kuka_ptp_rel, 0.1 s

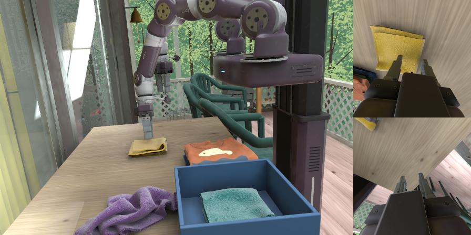R joints 14 27 12 128 1 13 -60, 344 -262 183, -1 1 -100, 70 -71 -1, 35. L joints -39 67 11 74 -17 37 50, 423 -54 41, 0 23 -97, -6 -97 -23, 52. Torso joints 797. Base. Camera 368 963 373, -6 -96 -26, -99 8 -8

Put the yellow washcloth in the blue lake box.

L: PTP_REL {A1 0.01, A2 0.50, A3 0.05, A4 -0.36, A5 -0.08, A6 -0.18, A7 0.09}
